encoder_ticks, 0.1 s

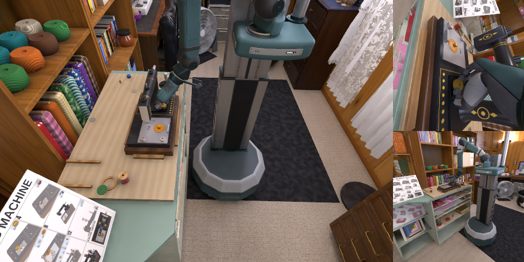R joints 65 51 130 -42 -32, 244 -408 956, -22 -27 -94, 76 -64 0, 10, tips 15 30 106, 17 66 110, 6 45 70. Torso joints 837. Base. Camera 954 -257 1606, -66 0 -75, -2 100 2
2787,2625,3527,1565,1687,10,15,30,106,17,66,110,6,45,70,837,0,0,2048

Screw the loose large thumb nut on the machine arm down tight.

2787,2626,3526,1562,1687,16,16,25,107,17,70,108,6,45,70,837,0,0,2048
